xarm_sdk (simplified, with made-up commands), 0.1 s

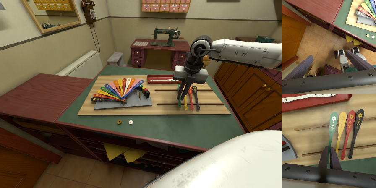R 393 -376 53, 0 0 -100, -65 -76 0, 8. L 382 308 291, 0 0 -100, 0 -100 0, 128. Base. Head -24 44. Camera 145 -34 430, 66 -29 -69, -41 -91 0
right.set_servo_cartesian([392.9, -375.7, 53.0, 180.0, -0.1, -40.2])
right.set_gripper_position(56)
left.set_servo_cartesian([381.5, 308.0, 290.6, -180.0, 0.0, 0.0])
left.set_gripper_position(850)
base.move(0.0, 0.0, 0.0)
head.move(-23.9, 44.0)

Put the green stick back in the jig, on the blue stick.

right.set_servo_cartesian([408.2, -348.6, 77.0, 180.0, -0.1, -43.7])
right.set_gripper_position(3)
left.set_servo_cartesian([381.7, 308.4, 290.5, -180.0, 0.0, 0.0])
base.move(0.0, 0.1, 0.0)
head.move(-23.8, 43.9)
